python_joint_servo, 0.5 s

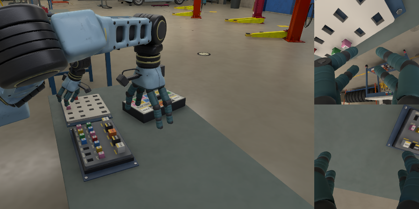R joints 26 121 -18 123 -61 84 110, 332 -397 274, 0 0 -100, 0 100 0, 112, tips 19 -66 131, 19 66 131, -19 66 131, -19 -66 131. L joints 99 37 -119 114 -85 92 -75, 351 207 81, -24 38 -89, -85 -52 1, 28, tips 18 22 131, 19 -22 131, -19 -22 131, -19 21 131. Torso joints 710. Base. Camera -57 -840 599, 61 64 -46, 73 -68 2
right.servo_j([0.456, 2.107, -0.314, 2.150, -1.063, 1.470, 1.918])
right.gripper.move(0.112)
right.move_thumb(0.019, -0.066, 0.131)
right.move_index(0.019, 0.066, 0.131)
right.move_middle(-0.019, 0.066, 0.131)
right.move_ring(-0.019, -0.066, 0.131)
left.servo_j([1.728, 0.654, -2.073, 1.982, -1.486, 1.598, -1.315])
left.gripper.move(0.028)
left.move_thumb(0.018, 0.022, 0.131)
left.move_index(0.019, -0.022, 0.131)
left.move_middle(-0.019, -0.022, 0.131)
left.move_ring(-0.019, 0.021, 0.131)
torso.move(0.710)
base.move(0.000, 0.000, 0.000)

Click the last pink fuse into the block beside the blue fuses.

left.servo_j([1.773, 0.760, -2.176, 2.094, -1.742, 1.558, -1.702])
left.move_index(0.019, -0.021, 0.131)
left.move_middle(-0.019, -0.021, 0.131)
left.move_ring(-0.019, 0.022, 0.131)
